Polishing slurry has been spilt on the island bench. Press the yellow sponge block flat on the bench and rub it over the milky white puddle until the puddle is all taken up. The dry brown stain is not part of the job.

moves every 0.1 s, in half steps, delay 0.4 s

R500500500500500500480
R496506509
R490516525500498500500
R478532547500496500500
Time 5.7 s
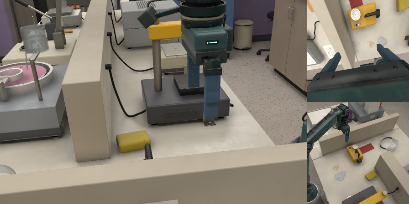C527 R519566376500600500490500600110

R469544567500496500500
R463554580500494500500
R462556585500494500500
R460560587500494500500
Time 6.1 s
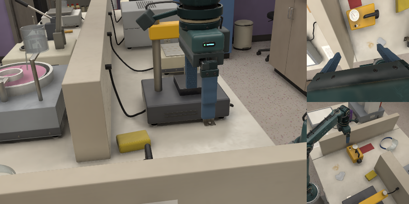C527 R517569381500600500489500599110

R460560587501496502500
R459560585501494502500
R457560586
R457562586500494500500
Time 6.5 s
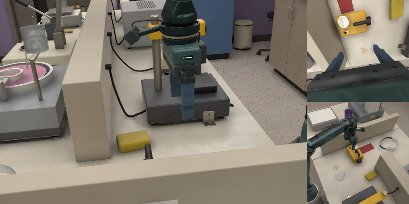C527 R509579397501600500485501599090

R456562584
R455564583503494501500
R455564583503496501500
R456566580500496500500
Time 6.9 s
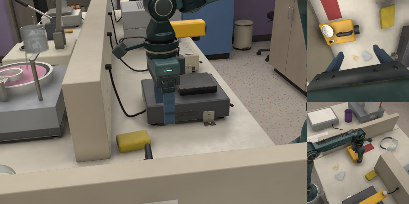C527 R501591413500600499482501598090

R453566579500496500500
R452564575
R454562569501496502500
R461554558
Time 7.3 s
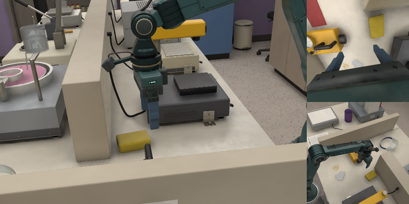C527 R493604429501600500479500598090

R470542542501498502500
R481524526
hold
hold
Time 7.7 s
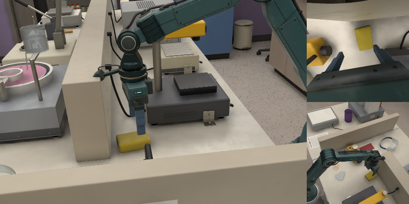C527 R484616442500600500476500597090

R500500500
hold
R500504500
R500514500
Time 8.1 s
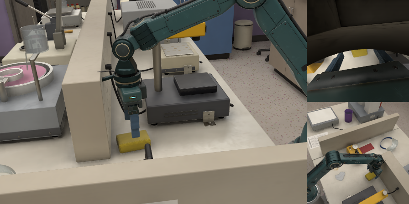C527 R481619446500600500476500597090

R500528500
R500544500
R500550500
R500544500
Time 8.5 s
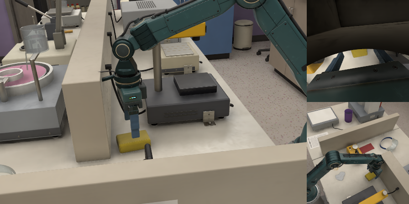C527 R481620446500600500476500597090

R501532502500500500460
R500520500500500500460
R500510500500500500460
hold
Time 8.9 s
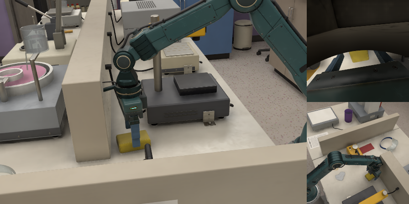C527 R481628446500600500476500597090

hold
hold
hold
hold
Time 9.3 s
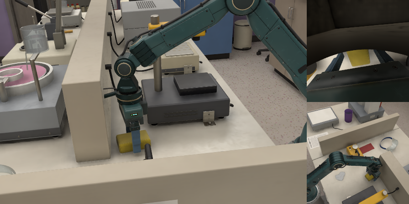C527 R481631446500600500476500597090

R500500500500500500478
hold
hold
R504480500500500500494
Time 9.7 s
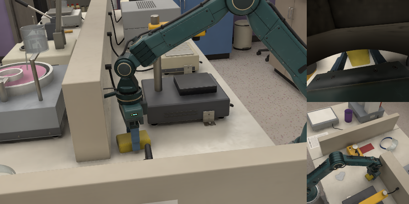C527 R481631446500600500476500597051

R513458499
R538448493500498500500
R538468493
hold
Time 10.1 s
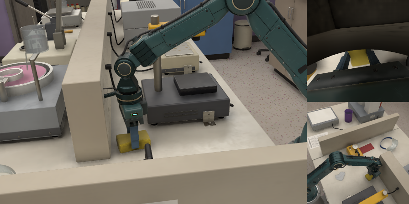C527 R482630446500600500476500597046

hold
hold
R521500496
R547498492500498500500
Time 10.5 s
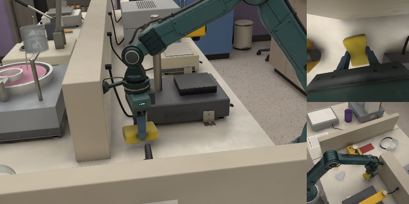C527 R487623445500600500475500597046

R580498485500496500500
R599498481500496500500
R614498478500496500500
R617496476500494500500
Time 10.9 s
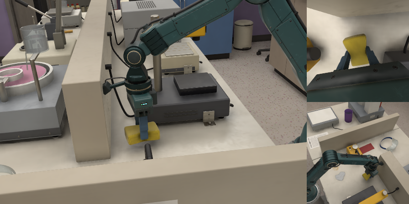C527 R491623444500600500475500597046

R618496478
R620498477499494498500
R617506479
R611512478500496500500
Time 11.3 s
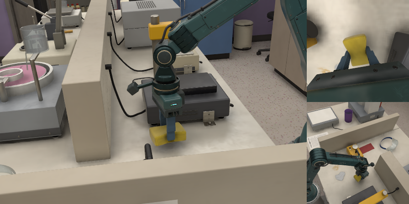C527 R511623440499600500472500596046

R591516483500496500500
R566518489
R536512494
hold
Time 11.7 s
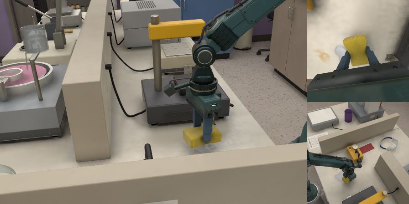C527 R534624436499600500469500595046

R502500499
hold
hold
R500514500
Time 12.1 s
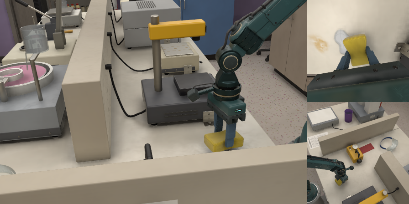C527 R543626434499600500467500595046

R500526500
R500534500
R501530497
R507518481
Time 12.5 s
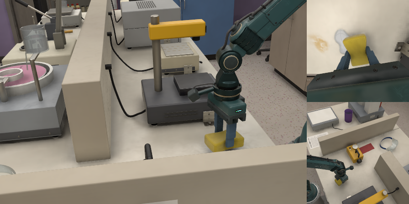C527 R543627434500600500467500595046

R514508463
R520504445
R520504438
R512502436
